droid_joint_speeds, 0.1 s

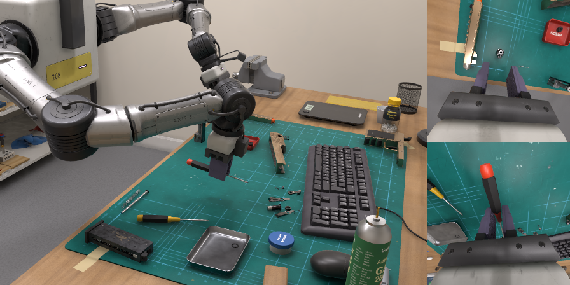R joints 75 30 -69 74 82 -103 -137, 612 -199 75, -14 6 -99, 2 100 5, 16. L joints 108 66 -119 133 56 -66 76, 459 293 87, 51 0 -86, 0 -100 0, 36. Torso joints 331. Base. Camera 919 -1139 554, -30 87 -38, 94 34 5

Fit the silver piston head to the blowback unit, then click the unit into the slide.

[-0.12, 0.12, -0.20, 0.16, -0.24, 0.49, -1.52, 0.93, 0.00, 0.01, 0.00, 0.00, 0.00, 0.00, 0.00, 0.61, -0.002, 0.000, 0.000, 0.00]
